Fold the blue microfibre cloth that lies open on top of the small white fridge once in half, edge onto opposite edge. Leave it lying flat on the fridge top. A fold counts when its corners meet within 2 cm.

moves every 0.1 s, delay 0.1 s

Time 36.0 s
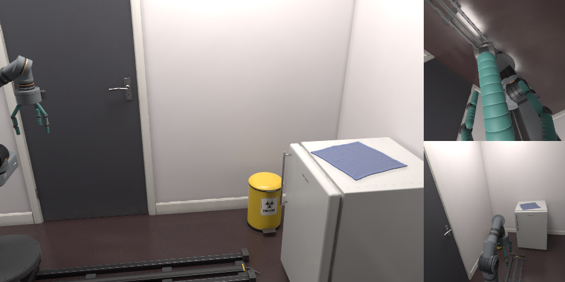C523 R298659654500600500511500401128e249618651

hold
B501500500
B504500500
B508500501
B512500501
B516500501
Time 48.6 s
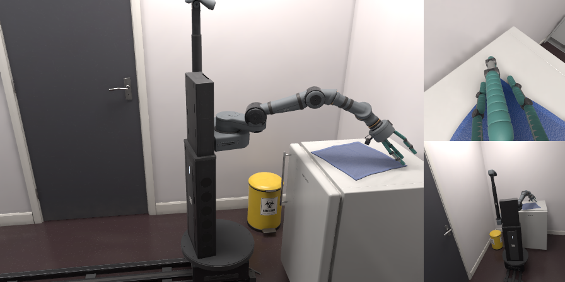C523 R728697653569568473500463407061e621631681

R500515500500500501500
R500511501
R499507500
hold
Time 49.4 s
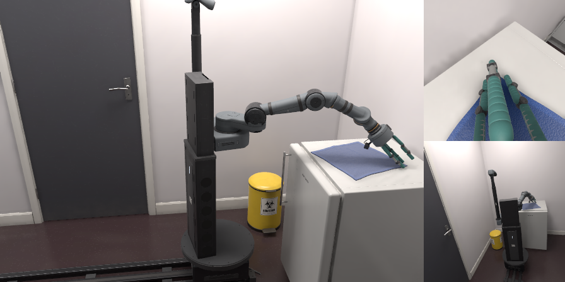C523 R728701654569567474501463407048e622633681

R497507499501501501490
R496507498500501502490
R496508498500500502490
R497509499500500501490
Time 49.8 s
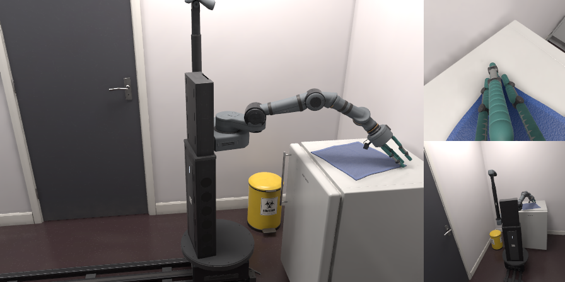C523 R728701654569568474501464407032e622633681

R497509498500501501490
R498509499500501502490
R498508499500500502490
R499506499500500501490
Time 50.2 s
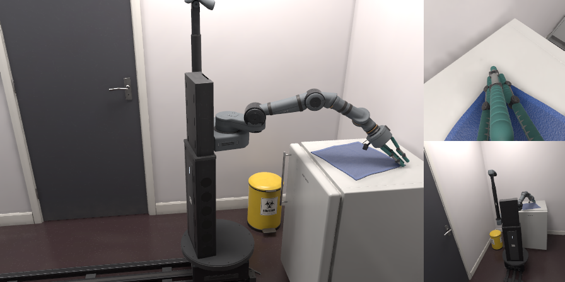C523 R727702655569568474501463407015e621633681

R498504497500501501493
R496498495500501501495
R495493495499500501500
R495487497497496502500
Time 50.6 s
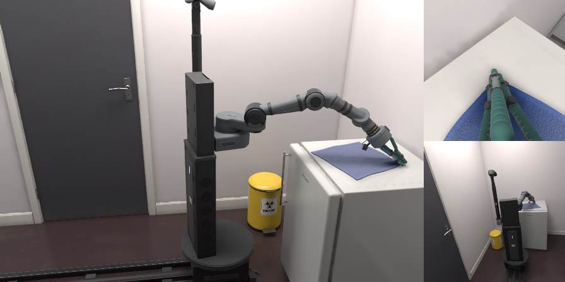C523 R726702653568568474501463407006e621631680

R494485499495492504500
R493483498493489506500
R491481497491486507500
R490479497491485506500
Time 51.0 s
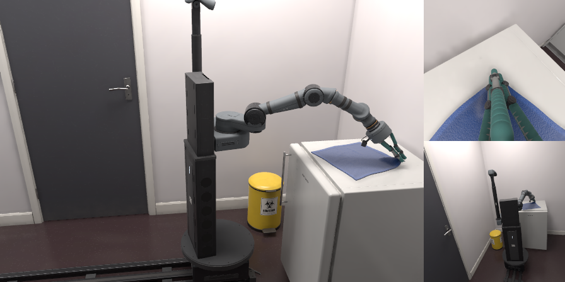C523 R723694653567571477518455413006e618625679

R489479497491485506500
R489480496491484506500
R490480496491484506500
R489480495491484506500
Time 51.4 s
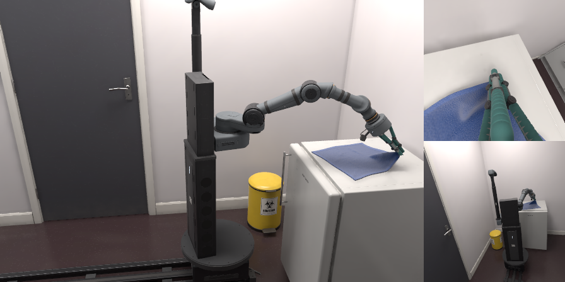C523 R718686651565574483541447426005e613620675

R488480496491484506500
R487481495491484505500
R487482495491483505500
R486482494491483504500
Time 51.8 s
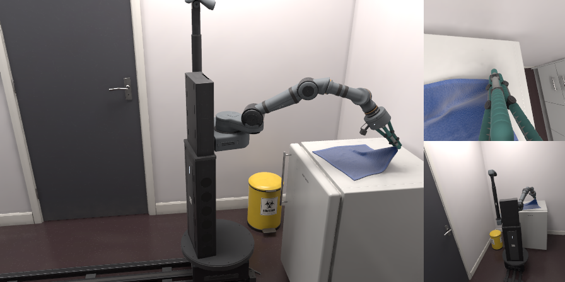C523 R713677649563577488560442446005e609616672

R485483495492483504500
R485483495492483504500
R485484495492483504500
R484486494492484504500
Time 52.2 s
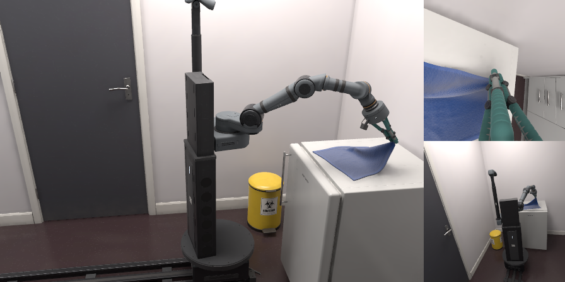C523 R706670647561579494574440470005e605613668

R483487494493485503500
R485490495494486502500
R488493496495489502500
R492496497497493502500
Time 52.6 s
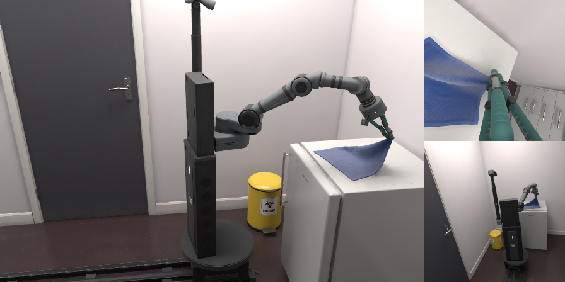C523 R700665645559581499580441491005e601610665

R496498499498496501500
R498499499
R499499500499499500500
hold
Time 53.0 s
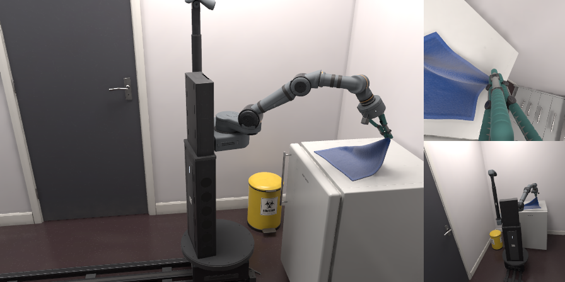C523 R699664645558581499581442495005e600610664

hold
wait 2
R499500499
R495501497501499501500
R489501494503499502500
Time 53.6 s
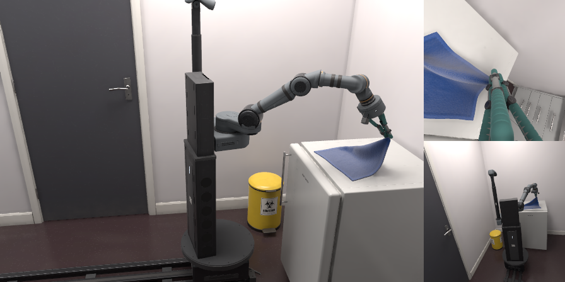C523 R698664645558581499581442495005e600610664

R479503488505499503500
R470507483506498505500
R463514480508497506500
R460522479509497507500
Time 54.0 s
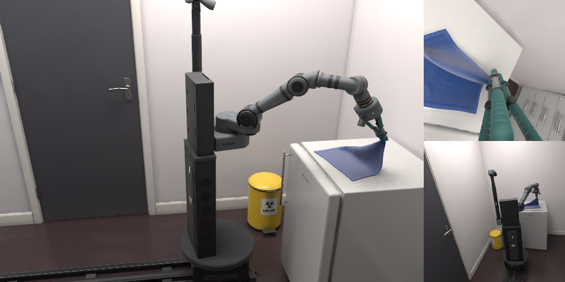C523 R688666639554584506584446493005e594609657

R461529480510498508500
R464533481510498508500
R469534484509497507500
R472535485508497507500
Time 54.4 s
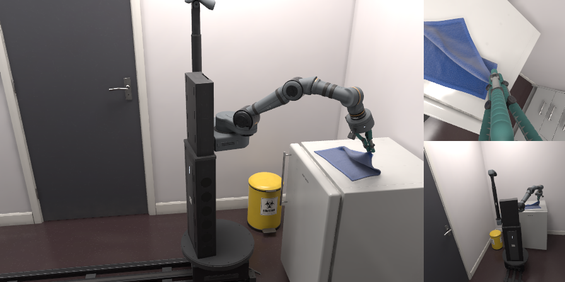C523 R672679631545587520589457489005e590613646

R478530489507498506500
R484525491506499505500
R489517494504499503500
R494511497502500502500
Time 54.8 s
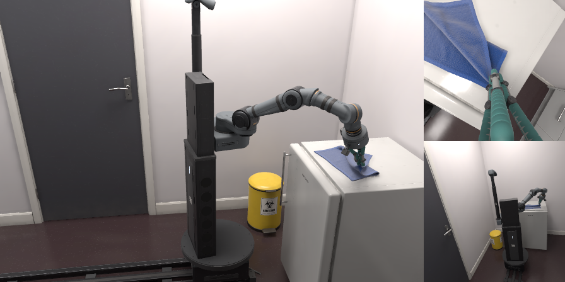C523 R664691626537588530593465488005e590621639

R497505498
R499501500500500501500
hold
hold
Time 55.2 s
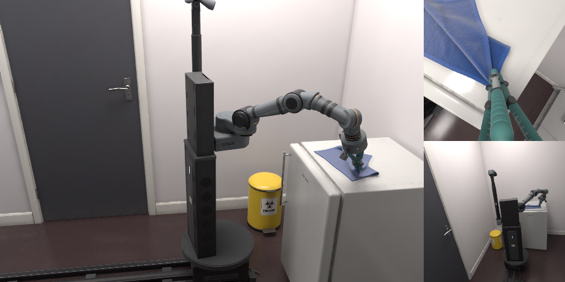C523 R662693625536588532593466487005e590621639

R501503500
R501507501
R501512502
R501514502501500501500
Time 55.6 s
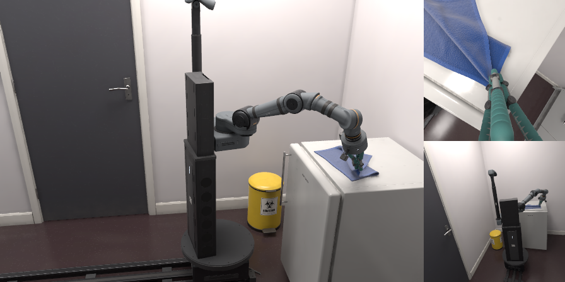C523 R663695626536588531593466487005e591622639

R501513501
R501511500500500501525
R501505501
R501500502
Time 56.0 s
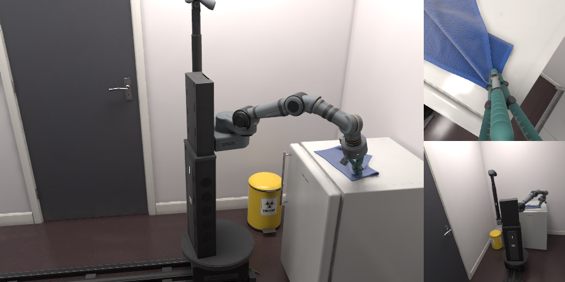C523 R663700626535588532594468487009e592625638

hold
hold
hold
hold
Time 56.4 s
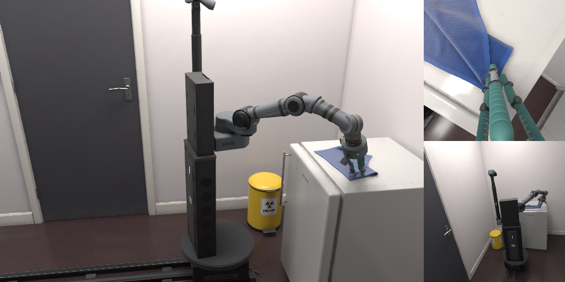C523 R664699626535588532594468487030e592624638

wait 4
R500495501500501500500
R501489502500503500540e496495502
R504479506501507501540
R509471512501511502540
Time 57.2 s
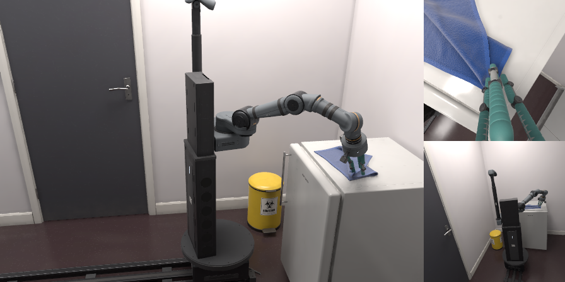C523 R664695627536588531593468482038e591622640

R517469523501513502540
R523473532501514502540
R526480536501515502540
R528485539501515502540
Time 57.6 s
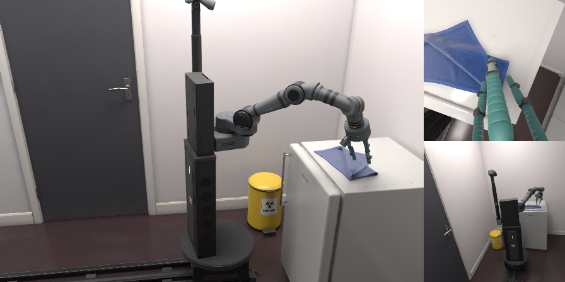C523 R673683640539589524588472462072e593613651

R529491540501515501540
R530495541501515501500
R529498541501515501500
R530500540502515500500
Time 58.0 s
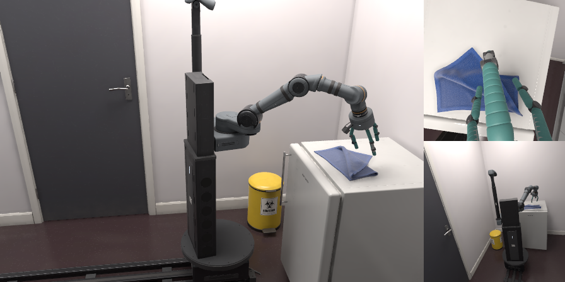C523 R686680657542589516578474443108e600610664

R529503540502515499500
R527505537502515499500
R524506534502513499500
R520507528501511499500
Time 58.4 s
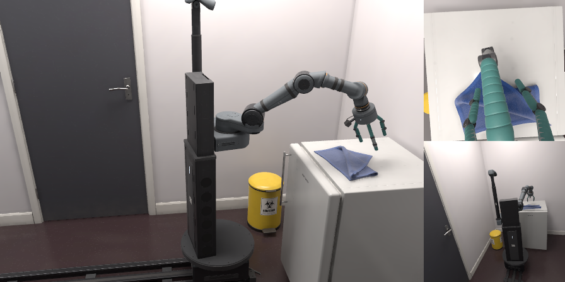C523 R697682673545589510564476427112e607610677

R516507521501509499500
R512508516501507499500
R508507510501504499500
R503506505500502500500
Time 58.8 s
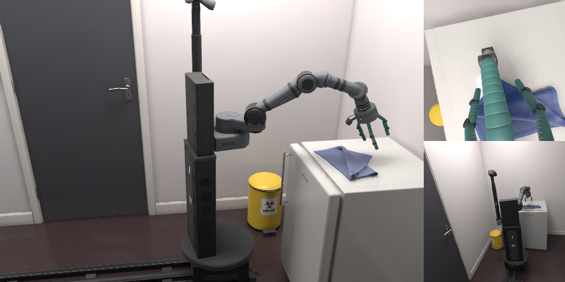C523 R703686680546588506556476420112e611612683

R501503501500501500500
R500501500
hold
hold
R496501499500500500460
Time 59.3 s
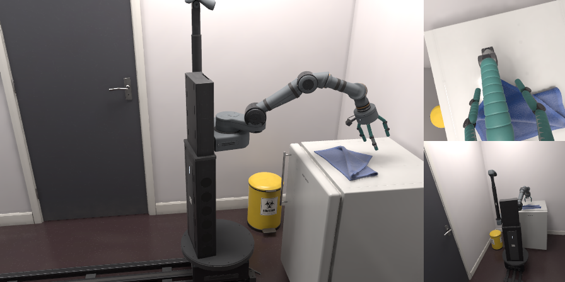C523 R703687681546588506555477420112e611612683

R493504498500499500460
R491511497500498500460
R492517498500498500460e495504492
R494521499500498500460e498508492
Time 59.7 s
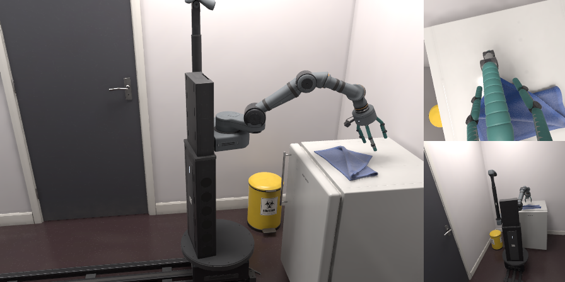C523 R700690680546588506556476421091e609612681

R497521499500498500465e501508495
R498520500500498500500e503507497
R499517501
R500513500
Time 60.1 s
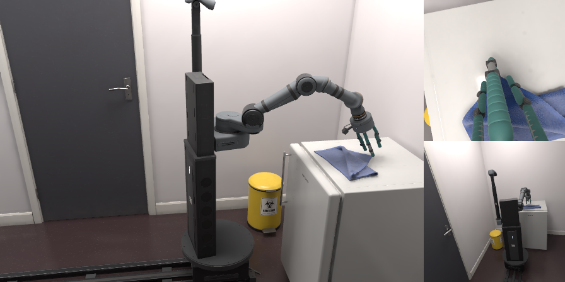C523 R699699680546588508558476422055e609615680

R500510499501500500489
R499506499
R497505499500500501490
R497505501500500501490
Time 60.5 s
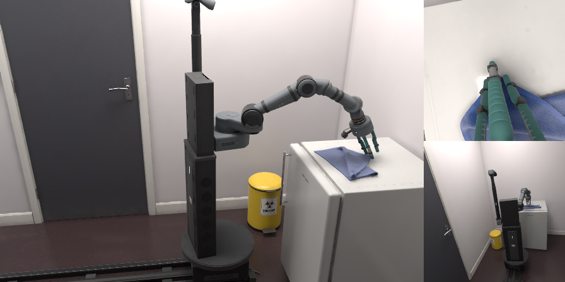C523 R699701679547588508558476422039e610616679

R497505501500500501490
R497506501500500500490
R497506501501500500490
R497506501501500501490
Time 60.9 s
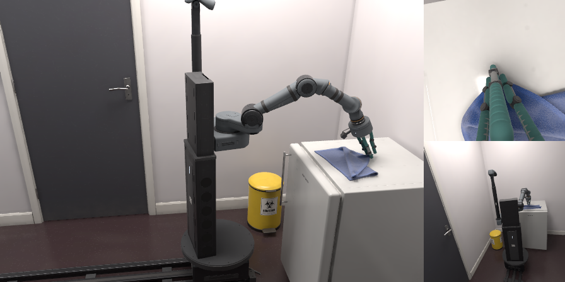C523 R698702679547588507558475422024e609615679

R497507500501500501490
R498506501500500501493
R499505501500500501494
R499504502
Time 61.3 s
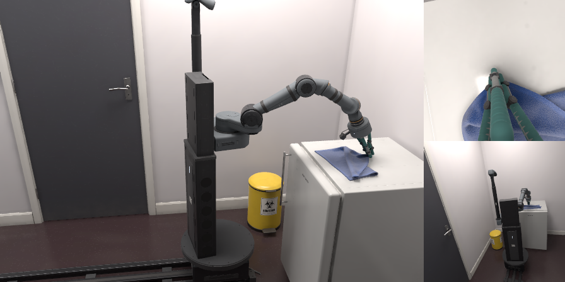C523 R697703679547588507558475422008e609615679

R499503502
R499499502
R497494502
R493484502501503501500
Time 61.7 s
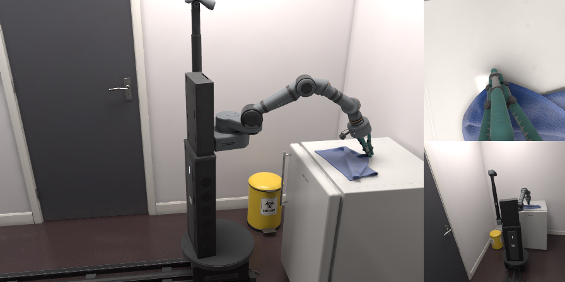C523 R697702679546588508558476422007e608614679

R488474502500507501500
R481466503500510501500
R473464505500513502500
R466465506500515502500
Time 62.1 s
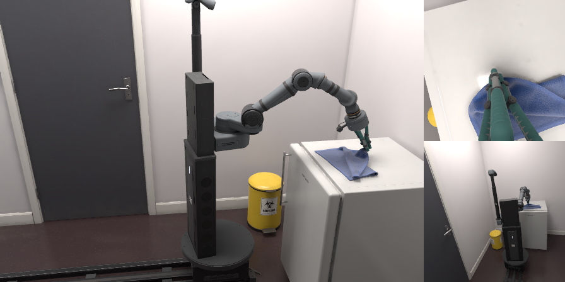C523 R690691680546589503550477416007e599603682

R460470507500516502500
R455480507500516502500
R452489507500516501500
R450499508499516501500
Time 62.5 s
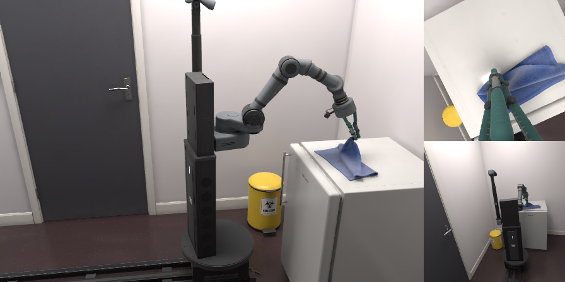C523 R672680683544589493529478407007e583591688

R451508508499516501500
R455517508499515500500
R461522507500514500500
R470524505500512500500
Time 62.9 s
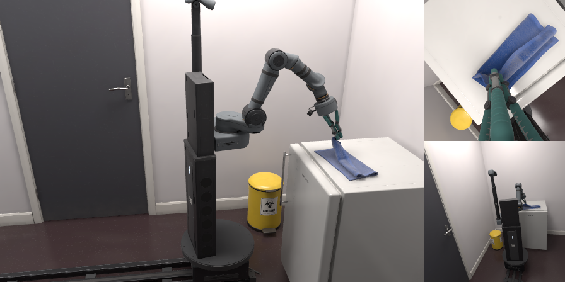C523 R652684686543589482508477403007e572586692

R479521504500510500500
R486516503500507500500
R492510501500504500500
R496506500
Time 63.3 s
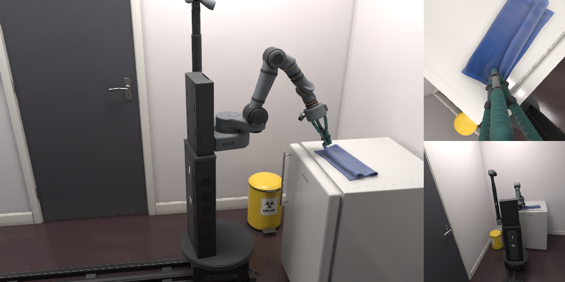C523 R644692688541588477496476403007e573586695

hold
hold
hold
hold
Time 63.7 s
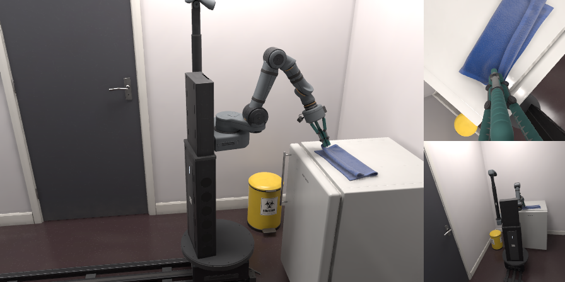C523 R644693688541588476495476403007e574586695

R497503501
R494506501500499500500
R491510501500497500500
R490513501500497500500
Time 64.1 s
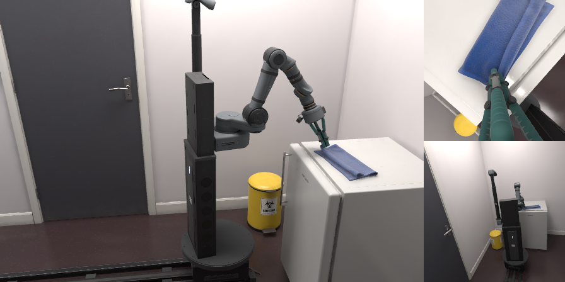C523 R642694688541588477496476403007e574586695

R493513501500497500500
R496512501500497501523
hold
R500501499
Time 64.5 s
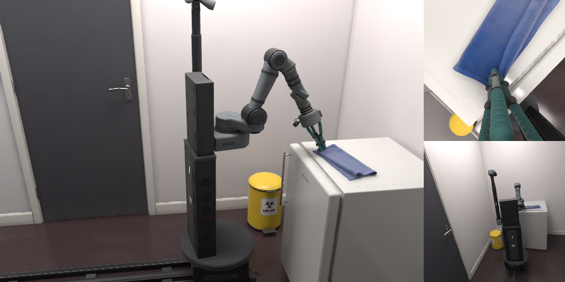C523 R640700688542588479501476403011e575587695

R501497499
R500496500
R495493504e490498497
R490490509e483497496
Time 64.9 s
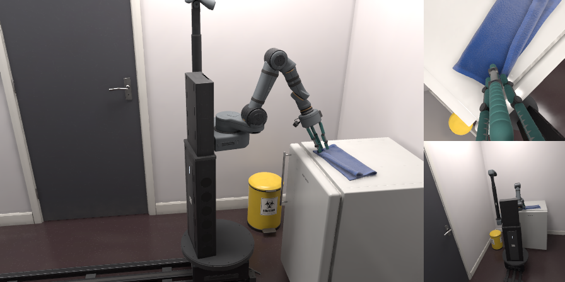C523 R639698688542588479501476403030e573586694

R485488513e481496498
R484490514500500500490e483496499
R493499507500500500486e494500499
R502510499e506505499
